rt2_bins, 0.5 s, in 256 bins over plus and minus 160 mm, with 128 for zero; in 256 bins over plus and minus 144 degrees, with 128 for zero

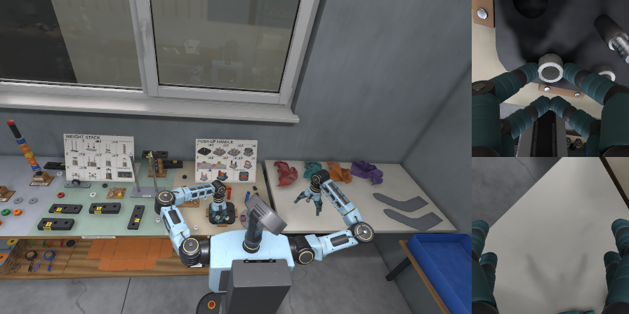R 378 -382 207, -1 0 -100, 65 76 -1, 112, tips 19 -66 131, 19 66 131, -19 66 131, -19 -66 131. L 411 102 35, -23 -6 -97, 26 -97 -1, 18, tips 19 17 131, 19 -17 131, -19 -7 128, -19 7 128. Base. Camera -457 186 1236, 76 -12 -64, -7 -99 10

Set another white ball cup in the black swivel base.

0 128 128 128 128 128 128 0 128 128 128 128 128 128 128 128 128 128 128 128 128 128 128 128 128 128 196 128 139 130 128 113 132 128 122 129 128 134 129 128 128 128
